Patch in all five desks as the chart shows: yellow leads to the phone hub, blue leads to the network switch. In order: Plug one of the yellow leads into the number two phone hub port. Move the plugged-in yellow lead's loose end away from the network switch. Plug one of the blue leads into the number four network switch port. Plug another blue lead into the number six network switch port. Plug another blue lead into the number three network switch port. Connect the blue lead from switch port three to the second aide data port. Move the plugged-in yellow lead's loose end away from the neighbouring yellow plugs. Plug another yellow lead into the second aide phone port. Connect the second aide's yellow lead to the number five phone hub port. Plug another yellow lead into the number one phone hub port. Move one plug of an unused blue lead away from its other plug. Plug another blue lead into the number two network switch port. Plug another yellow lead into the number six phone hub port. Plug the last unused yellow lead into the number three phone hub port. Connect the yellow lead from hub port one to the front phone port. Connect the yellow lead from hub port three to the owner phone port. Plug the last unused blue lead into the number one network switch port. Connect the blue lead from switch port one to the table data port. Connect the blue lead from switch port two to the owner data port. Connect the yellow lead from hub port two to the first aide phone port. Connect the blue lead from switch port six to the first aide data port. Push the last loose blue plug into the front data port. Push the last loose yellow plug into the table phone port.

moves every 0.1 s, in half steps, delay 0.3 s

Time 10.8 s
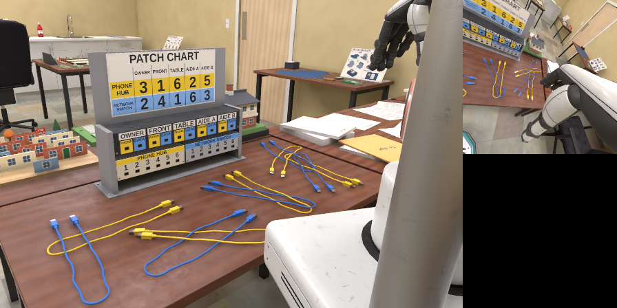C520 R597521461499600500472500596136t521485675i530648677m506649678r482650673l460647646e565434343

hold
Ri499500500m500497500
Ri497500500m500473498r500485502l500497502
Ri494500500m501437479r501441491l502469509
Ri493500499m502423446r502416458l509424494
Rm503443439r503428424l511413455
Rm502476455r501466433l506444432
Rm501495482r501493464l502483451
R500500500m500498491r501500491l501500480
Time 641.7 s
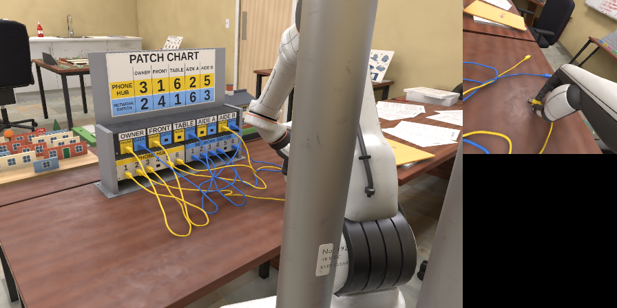C520 R556619499500598521600501498000t521550676i523581678m509562592r486558581l469559573e541495401

R502478499t504538484m500501499r500502499
R502468500t504535485i506468485l500501499
R500478500t504529489i505475490m500501497r499502498
R500492498t503522493i503483494m500501497r499501497l500501498
Rt503518494i501486495m500501498
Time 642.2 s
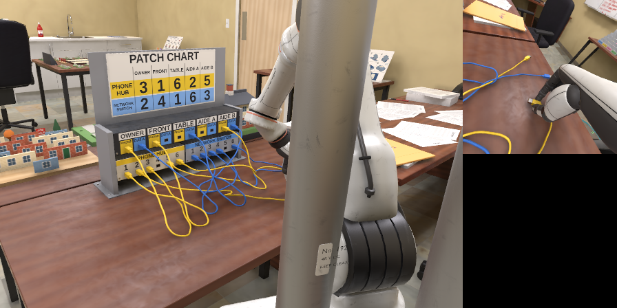C520 R556615499500598521600501498000t521550676i523579677m509564590r486561580l469559573e542494399

Rr500500499
Rm500500501r500500501l501500501
hold
R497486497
R492468498500498500500
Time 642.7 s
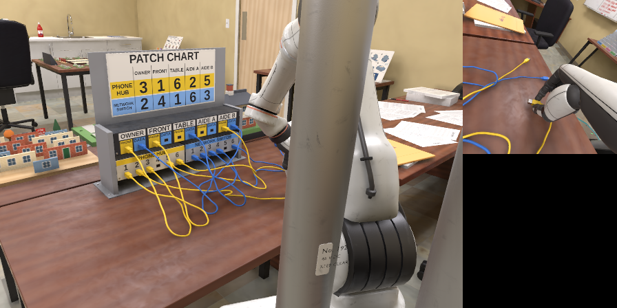C520 R556614499500598521600500498001t520551676i524581678m510565587r485561578l468560571e542494398

R477450494500494500500
R457440489500488500500
R434428492500478498500t504518494i502484494m500499501l500499500
R416424498500470498500t505522492i503480492
R405424509500462500500t505526490i503476490
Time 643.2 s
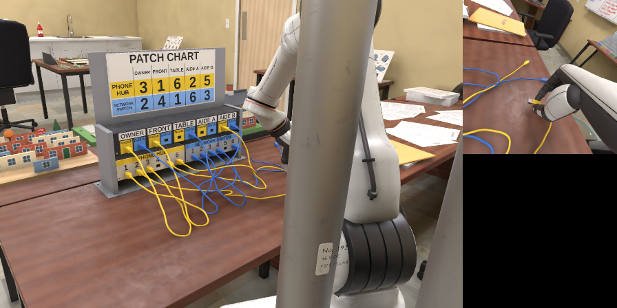C520 R553607498499598521600500501001t521551676i524581678m510565588r486561579l469560572e542491392

R402430523500458502500t505530488i504473488
R401440533500458502500t506534486i506470486
R397444540500458502500t506538484i506466484
R397448549502460500500i507466484
R400452555502462500500t506538483
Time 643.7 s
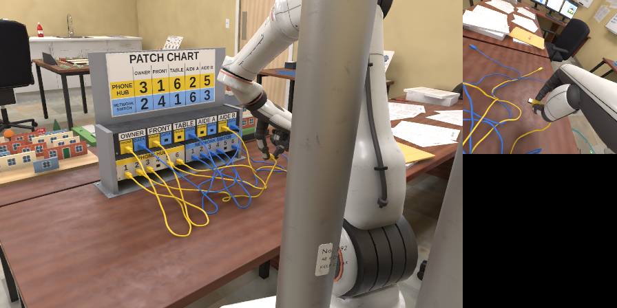C520 R525586502493598519593499537000t521551676i523580677m510564589r486561579l468559572e540489384

R418474556501472502500
R437496554501482504500
R461516542501490502500
R479520528
R492514515
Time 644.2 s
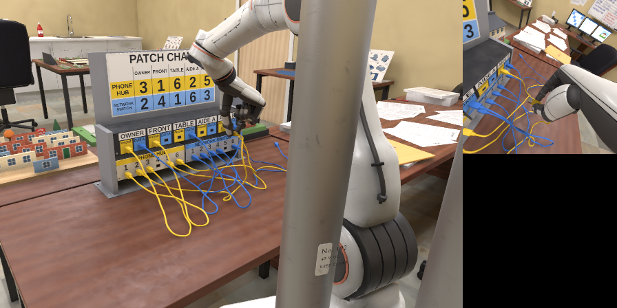C520 R501577515488598516578499562000t521551676i523580677m510564589r486561579l468559572e533493392

Rt506537484l501500500
R502500500501500502500t505530488i505473489m500501499r500501499
Rt504523492i503480493m500501498r500501498l501501499
Rt504516495i502487496
R496502507502502500500t503514496i501488496m499500500r500500499
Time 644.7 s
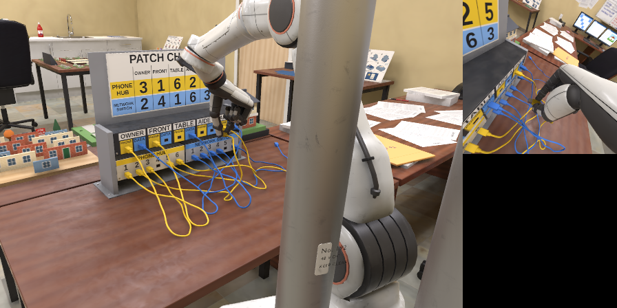C520 R497580520488598516577499564000t521551676i523580677m510564588r486561579l468559572e531495396

R485508517501504502500t503513496i502489496r500500501l501500501
R475514527501506502500t502512496i501490496m500500501
R471518532503510503500t502513496m500500501
R469518534503510503500t502515495i502488496
R469516535503510503500t502517495i502486496
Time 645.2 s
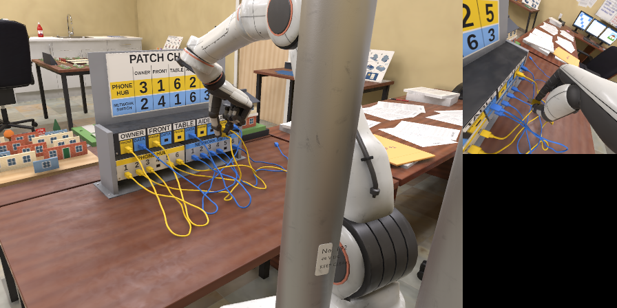C520 R495581522487598517579500562001t522550676i523581678m509565588r486562578l469560571e528498400

R473510533503508503500t503519494i503484495l500499500
R479506526t503521493i503481493
R485500519t503522492i504479492
R489498512502500500500t502518494i502483494l501500500
R495498505t502511497i502490497
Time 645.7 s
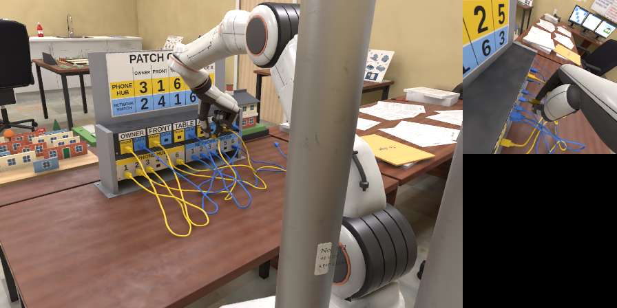C520 R486586532487597521584500555000t522551676i523582678m509565588r486562579l468560572e521506410

Rt502509497i501492497
hold
Rt501510497
Ri501492498
hold
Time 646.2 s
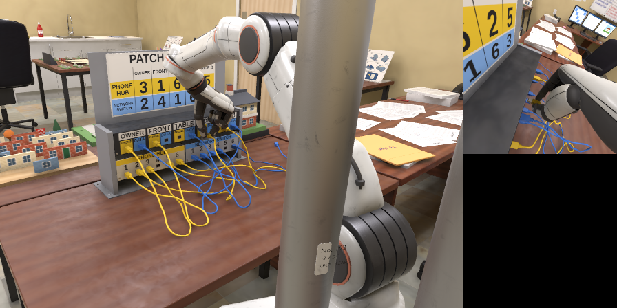C520 R484586535487597521584500555001t522550676i523582678m509565588r486562579l469559572e520508411

R502496500
R504496501
hold
hold
R500496494509498496500
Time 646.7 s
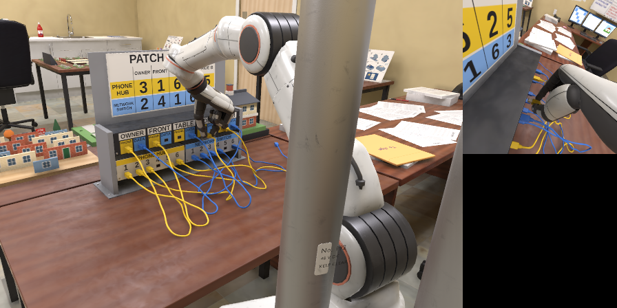C520 R484586535486597521584500555001t522551676i523582678m509565588r486562579l469559572e520508411

R498496491516494492500
R496498491519492490500t501511497i501490497
R496498493516494492500t502513496i502488496
R498500493509498496500t502515495i502485495
R501498496504500499500t502517494i503483494
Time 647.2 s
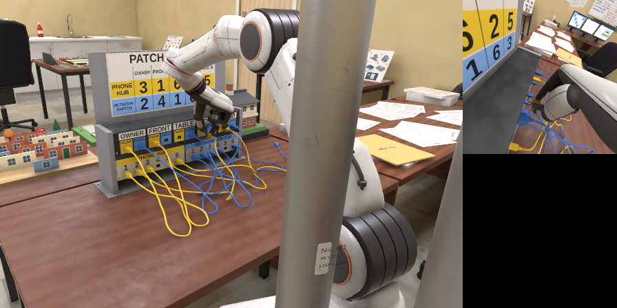C520 R484585534490595529582492557001t522551676i523582678m509565588r486562579l469559572e520505407

Rt501511497i501490497
Rt501509497i501492497
R502498500
R503500505
R502502507
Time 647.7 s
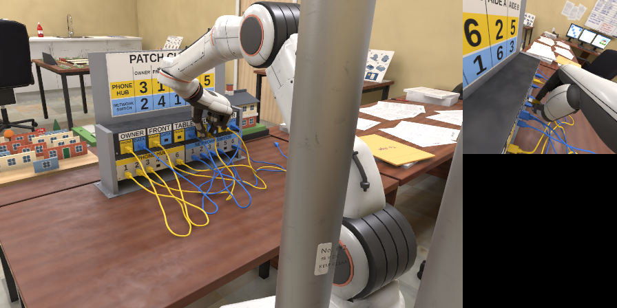C520 R484585534492593535580486558001t522551676i523582678m509565588r486562579l469559572e520504406

R500500506
R499498504
hold
hold
hold
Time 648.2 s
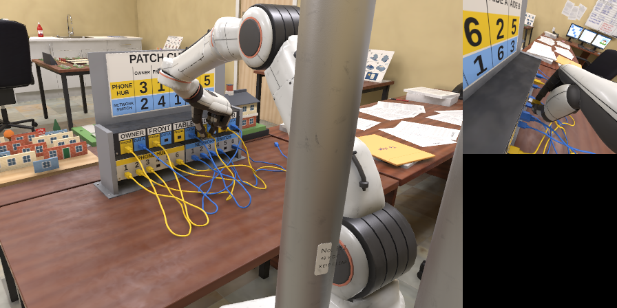C520 R483586536492593535580486558001t522551676i523582678m509565588r486562579l469559572e519505407

R501498502
R499498504
R499500504
R499498504
hold
Rt502511497i501491497
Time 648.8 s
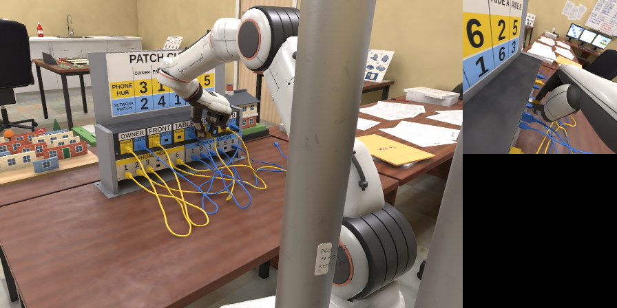C520 R483586536492594534580486558001t522550676i523582678m509565588r486562579l469559572e519506408

hold
Rt502510498i501492498
Rt503512497i502490497
R498498501500504500500t503514496i502487496
R495500503500506500500
R493500504500506500500t504517494i503484494
